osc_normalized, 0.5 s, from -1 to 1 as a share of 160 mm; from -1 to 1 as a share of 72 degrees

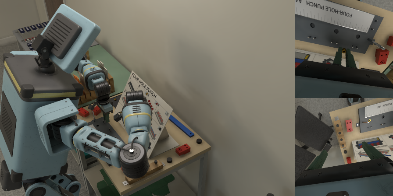R 341 -295 241, 0 0 -100, 1 100 0, 110. L 344 74 78, 0 0 -100, 1 100 0, 13. Base. Camera -168 -1279 1280, 40 69 -60, 85 -53 -4

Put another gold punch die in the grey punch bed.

[0.000, 0.000, 0.000, 0.000, 0.000, 0.000, -1.00, -0.227, -0.616, -0.048, 0.000, 0.000, 0.000, 1.00, 0.000, 0.000, 0.000]
